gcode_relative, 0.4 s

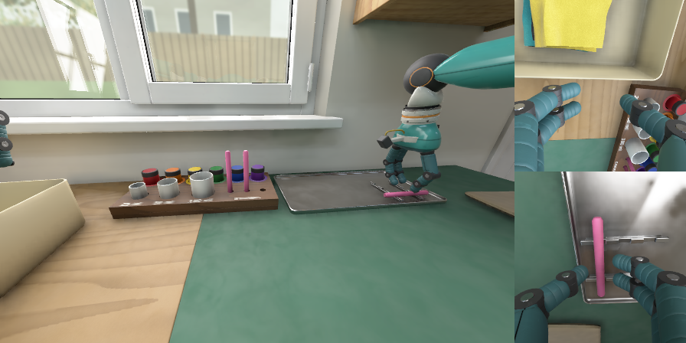R 497 -461 50, -1 -17 -99, 100 -8 0, 26, tips 0 -22 146, 12 21 147, -12 21 147. L 446 264 163, 18 -1 -98, 98 0 18, 42, tips 0 30 145, 12 -29 147, -12 -29 147. Base. Head -12 22. Camera 199 -19 233, 91 -19 -37, -21 -98 0

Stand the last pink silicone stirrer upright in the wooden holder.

T1 G91 G1 X0.2 Y-0.9 Z-3.4 A0.0 B0.0 C0.0 S18.5
T1 M100 (thumb) 0.0 6.1 -1.0
T1 M100 (index) 0.0 -4.1 -0.9
T1 M100 (middle) 0.0 -4.8 -0.9
T2 G91 G1 X0.0 Y0.0 Z0.0 A0.0 B0.0 C0.0 S41.8
